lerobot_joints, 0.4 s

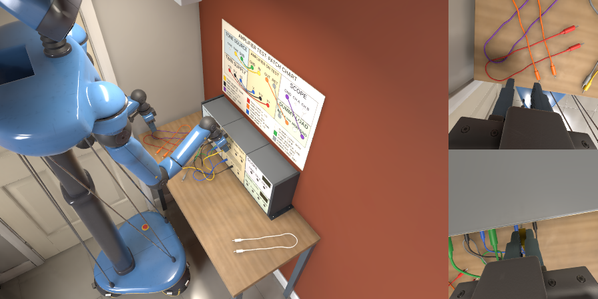R joints -16 10 102 -6 -90 15, 559 -103 182, 40 0 -92, 0 -100 0, 11. L joints 12 -22 132 2 -102 -12, 315 258 151, 14 0 -99, -1 -100 0, 30. Torso joints 827. Base. Camera 19 -981 1318, 35 57 -74, 85 -52 0
{"right_j1.pos": -16.1, "right_j2.pos": 9.9, "right_j3.pos": 102.4, "right_j4.pos": -6.4, "right_j5.pos": -89.9, "right_j6.pos": 14.8, "right_grip.pos": 12, "left_j1.pos": 11.8, "left_j2.pos": -22.2, "left_j3.pos": 131.7, "left_j4.pos": 1.7, "left_j5.pos": -101.8, "left_j6.pos": -11.9, "left_grip.pos": 32, "t1.pos": 827.4, "forward.pos": 0.0, "left.pos": 0.0, "turn_left.pos": 0.0}

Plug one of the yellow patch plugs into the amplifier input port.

{"right_j1.pos": -14.9, "right_j2.pos": 14.4, "right_j3.pos": 96.0, "right_j4.pos": -5.9, "right_j5.pos": -87.7, "right_j6.pos": 13.9, "right_grip.pos": 0, "left_j1.pos": 11.4, "left_j2.pos": -21.3, "left_j3.pos": 130.8, "left_j4.pos": 1.6, "left_j5.pos": -102.1, "left_j6.pos": -11.5, "left_grip.pos": 32, "t1.pos": 827.4, "forward.pos": -0.6, "left.pos": 0.0, "turn_left.pos": 0.0}
